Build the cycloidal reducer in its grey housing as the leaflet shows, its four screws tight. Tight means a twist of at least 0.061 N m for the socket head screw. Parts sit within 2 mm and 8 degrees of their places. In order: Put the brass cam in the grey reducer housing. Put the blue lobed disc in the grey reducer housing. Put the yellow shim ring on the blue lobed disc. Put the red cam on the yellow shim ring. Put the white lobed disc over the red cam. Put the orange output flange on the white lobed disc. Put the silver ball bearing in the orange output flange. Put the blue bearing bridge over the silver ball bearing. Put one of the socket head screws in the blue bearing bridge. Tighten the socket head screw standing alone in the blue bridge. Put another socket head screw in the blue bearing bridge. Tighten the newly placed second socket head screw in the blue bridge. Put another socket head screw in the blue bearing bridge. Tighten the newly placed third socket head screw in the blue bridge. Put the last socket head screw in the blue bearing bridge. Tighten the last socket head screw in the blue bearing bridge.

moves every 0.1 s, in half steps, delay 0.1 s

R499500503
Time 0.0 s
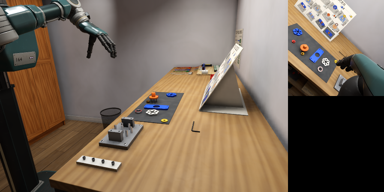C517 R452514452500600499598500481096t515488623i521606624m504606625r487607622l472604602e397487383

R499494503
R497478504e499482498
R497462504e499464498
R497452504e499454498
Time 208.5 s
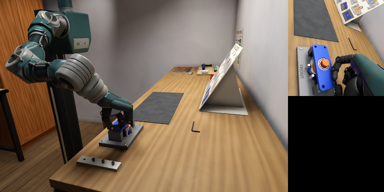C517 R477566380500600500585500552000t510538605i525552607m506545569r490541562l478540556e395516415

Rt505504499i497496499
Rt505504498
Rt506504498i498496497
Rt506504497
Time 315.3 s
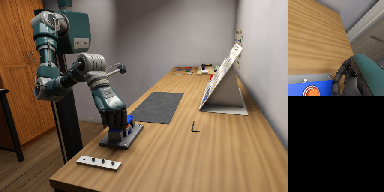C517 R476565379501600499561499421000t516537607i519553608m507545563r489543556l478542551e395545442

R499498503
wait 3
Rt508526481i506478481
Rt505514492i503488492
R502502504t500499500i500499500
R503502505501502502500i500501500
Rt500498500i500502500
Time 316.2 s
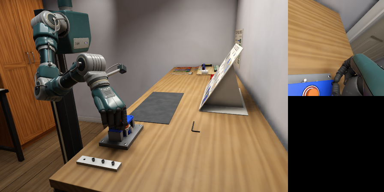C517 R476565379501600499561499421000t516536607i519553609m507545563r489543556l478542551e395545442

Rt500497500i500503500
R498500501t500496500i500504500
Rt501495500i499508500m500499505r500500503l500499501
Rt501498500m500499506r500500504l501497503
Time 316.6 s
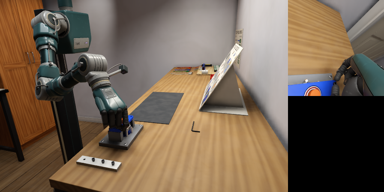C517 R476566380500600500561500420004t516533607i519557609m507545563r489543556l477542551e396545442

Ri499503499m500500506r500499503l502497504
Rm500500506r500498506l501499505
R498488501m500499505
R494472496r500500502l500500503
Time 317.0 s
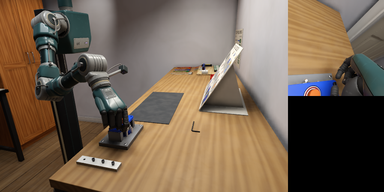C517 R476566380500600500561500420007t517531607i518562608m507544572r490541563l479539557e396545442

R483468479496504504500r500500502
R464474455493510513500l501500502
R451486438489516519500m500500501
R443498428487520522500r500499501
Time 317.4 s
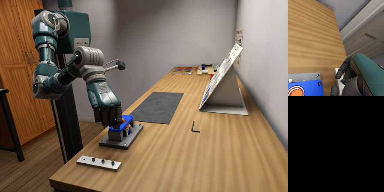C517 R471560372494600496556501417006t517531607i518562608m507543573r490541565l479539559e396543438

R449514434488518520500
R459528445488514517500
R474538466491510513500
R487538488495506507500
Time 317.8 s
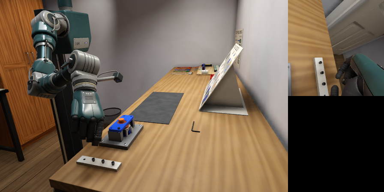C517 R460565358479597490546501411006t517531607i518562608m507543574r490540566l479539560e395539433

R496530502496502502500
R499516503
R499506503
hold
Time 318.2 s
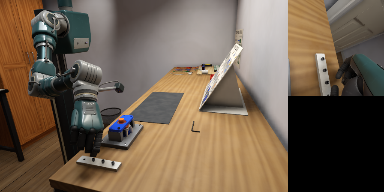C517 R459570357477597489544500410006t517531607i518562608m507543574r490540566l479539560e395539434

hold
hold
R501508502
R504518500
R503522501
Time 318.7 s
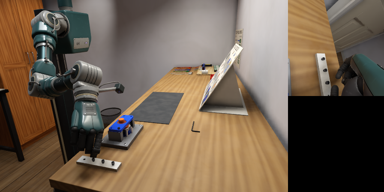C517 R460571357477597488544500410006t517531607i518562608m507543574r490540566l479539560e395540434

R501518502
R499514503
R499510503
R499506503
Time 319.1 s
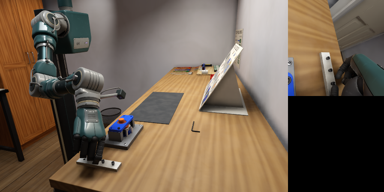C517 R460576357477597488544500410006t517531607i518562608m507543574r490540566l479539560e395540435

R499502503
hold
hold
R497500504t500503500i500497500
Rt501505500i501495500
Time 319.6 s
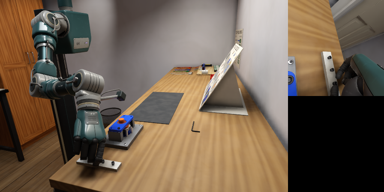C517 R460577357477597488544500410006t517531607i518562608m507543574r490540566l479539560e395540435

Ri501495500
Rt500503500i500495500
Ri500495500
Rt500497499i500500499
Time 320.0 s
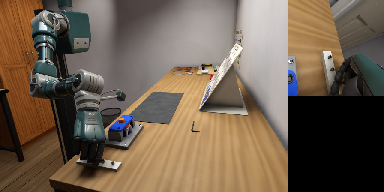C517 R460577357477597488544500410000t518536607i519557608m507543574r490540566l479539560e395541435

Rt500500498i500498498m500500499r500500499l500500499
Rt501504497i501496497m500500497r500500497l500500497
Rt501507497i502493497
Ri501494497m500500497r500500497l501500497
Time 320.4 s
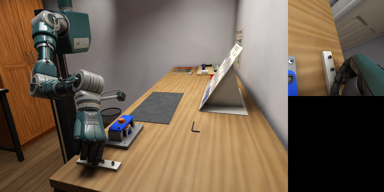C517 R460577357477597488544500410000t518536605i519555607m507543573r490540565l479539558e395541435

R499496503t500504498i500495498m500500497r500500497
R499494503t500502499i500497499m500500497l501501498
R499490503m500500497r500500497l500501498
R499486503m500500497r500501497l500501498
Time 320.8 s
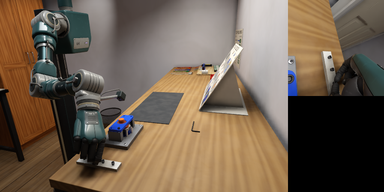C517 R460577357477597488544500410000t518536606i519554608m507543569r490540561l479540555e395540435

R499480503500496500500t500503499i500496498
R497462504501482497500m500501498r500501499l500501499
R496446506504466494500
R504434516504460491500i501496498r500501499
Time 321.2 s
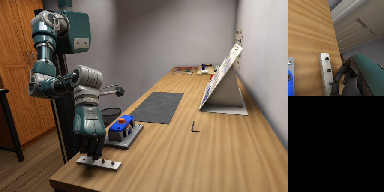C517 R460572357478597487550500413000t518536606i519554608m507544566r490541559l478541553e393540434

R514432531507458492500t501504498m500500499r500501499l500500499
R526446552507458492500t501505498i501495497r500501498
R533464566507458492500t501506497i501494496m500501498l500500499
R538482575510458493500t501505498i501495498r500501499
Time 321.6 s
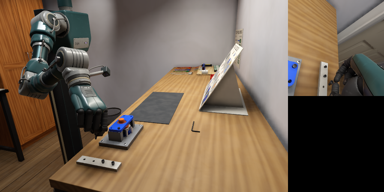C517 R464559363488598486574499432000t518538605i520551606m507544564r490542557l478541552e388538431

R539492577511458495500t500506498i501495498r500501499l500501499
R532498563507468496500
R516498532504484498500t500507497i500495497
Ri501494497
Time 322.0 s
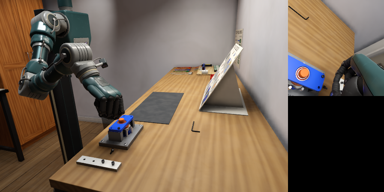C517 R472557378495599489590500456000t518539605i520550606m507545563r490543556l478542551e387539432

hold
R499498503500500500500t501503499i501497499m500501498r499501498l500500499
R499498498500498500500t500501500i500499500m500500498r499501499
R498502479504496498500t500498500i499504501m500499503r500499502l500499501
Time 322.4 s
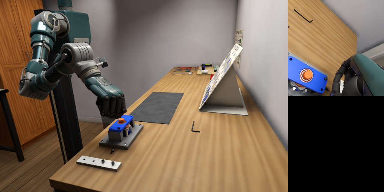C517 R472557379495599490591500458000t518539605i520550607m507546562r490543555l478542551e387539432

R496514462507492496500t500493501i499511501m499500507r500499505l501498505
R497538459511486495500t500491501i498513501m499499508r500498506l501498506
R497556468513484494500i499509500m500500506r500498508
R498560483509488495500t500497500m500500505
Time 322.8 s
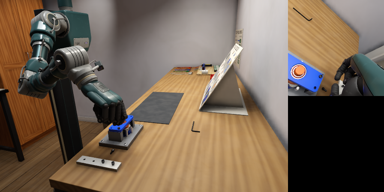C517 R472561373498600495593500464005t518533606i519560608m506545568r490542560l478540555e388536430

R498554496505492497500m500500502r500499503l500500502
R499542503m500500502r500500502
R499530503r500500501l500500502
R497516504l501500501
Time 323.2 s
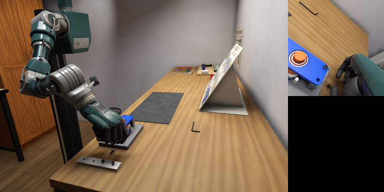C517 R472573370500600500596500471009t518530607i518564608m506544572r490540566l478540558e390537430

R499506503m500499501l501500501
R499500503
Rl500499501
hold
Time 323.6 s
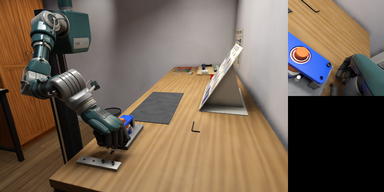C517 R472576370500600500596500471009t518530606i518564608m506544574r490540566l479540559e390537431

hold
R499504503
R497512504
R497514504
R499512503
